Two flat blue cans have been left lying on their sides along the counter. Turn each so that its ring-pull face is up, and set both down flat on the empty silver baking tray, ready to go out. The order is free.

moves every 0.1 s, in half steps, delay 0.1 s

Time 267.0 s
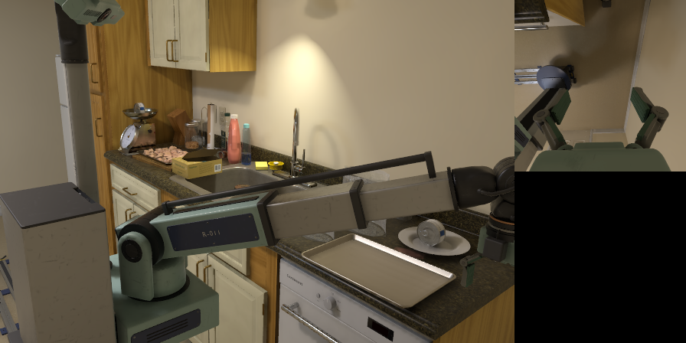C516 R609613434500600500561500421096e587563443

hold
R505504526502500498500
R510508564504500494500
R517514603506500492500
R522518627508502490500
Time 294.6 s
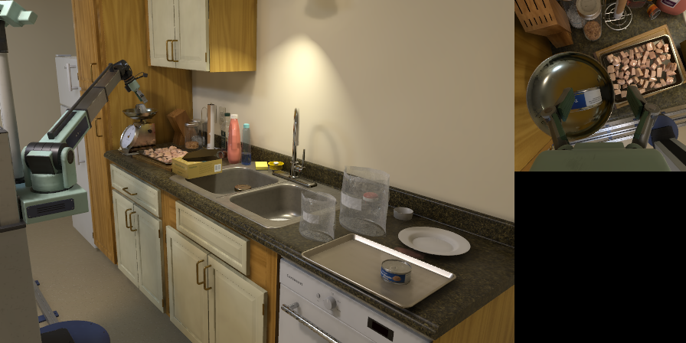C516 R339586910547586521540500409085e312545873

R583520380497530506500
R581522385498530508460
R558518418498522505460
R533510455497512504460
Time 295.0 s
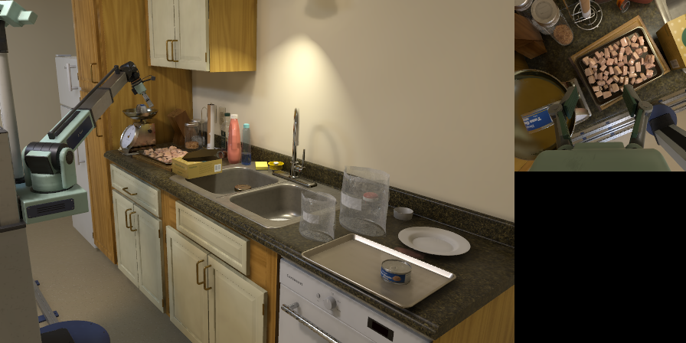C516 R353589890546588512524500403074e324548859

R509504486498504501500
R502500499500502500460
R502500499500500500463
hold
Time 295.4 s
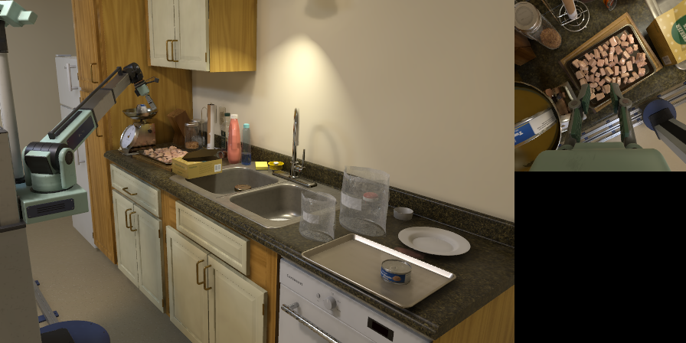C516 R356590887546588510521500402027e325548858

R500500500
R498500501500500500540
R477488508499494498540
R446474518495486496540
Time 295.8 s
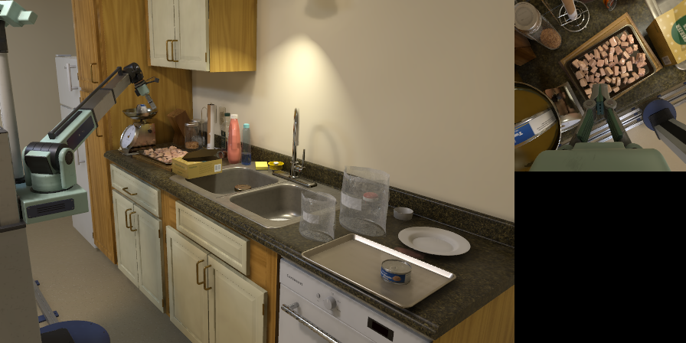C516 R356590887546588510522500402000e325548858

R415460532493478490540
R396454543490472490540
R391458555489470488540
R391466563491470487540
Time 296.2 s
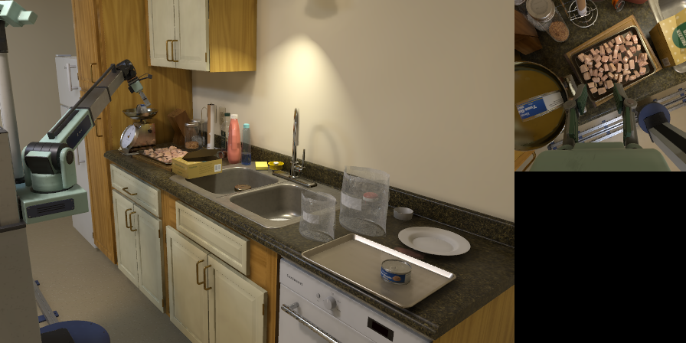C516 R342583892548587512534494406064e310543863

R395478575492470489520
R401486586493470488500
R413496588493472488500
R427502583494476489500
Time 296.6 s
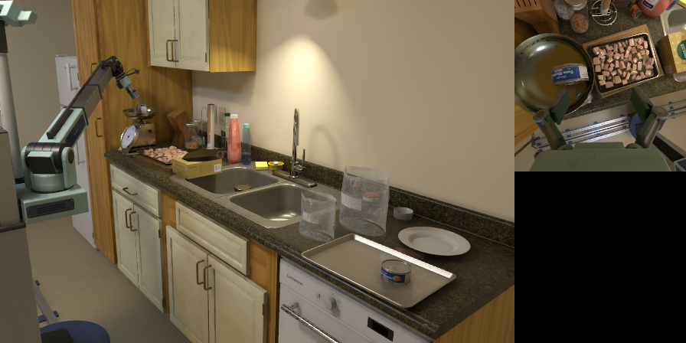C516 R325579904552584517549487414096e293541873

R449504562496482493500
hold
R491502512
hold
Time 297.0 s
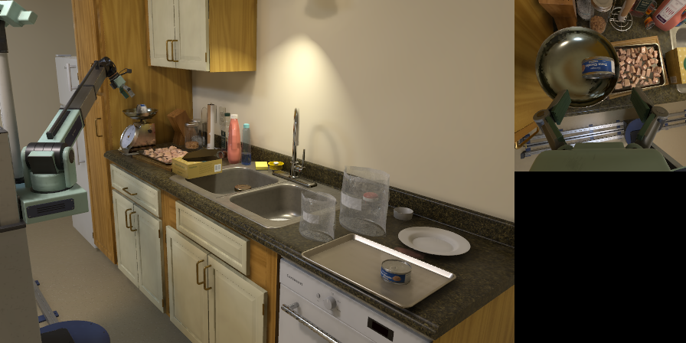C516 R316580914554582520556483419096e286542879

hold
R500500500
R505508504498500496500
R518534516491504491500
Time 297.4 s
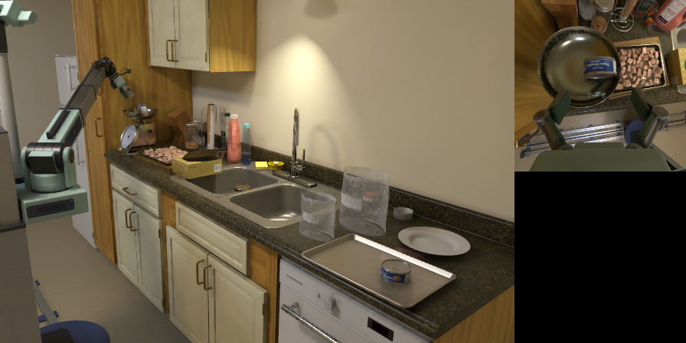C516 R316580914554582520556483419096e286542879

R532560526482506487500
R546580530476506486500
R552582524476502486500
R553576514479500486500
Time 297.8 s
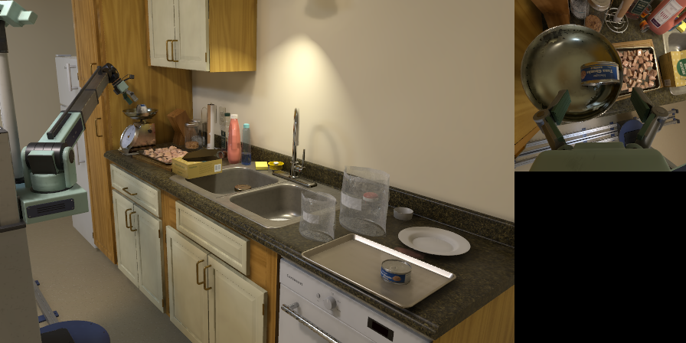C516 R323592918561579509552469420096e289554889

R550568509483500489500
R543556504
R533542503
R521524500
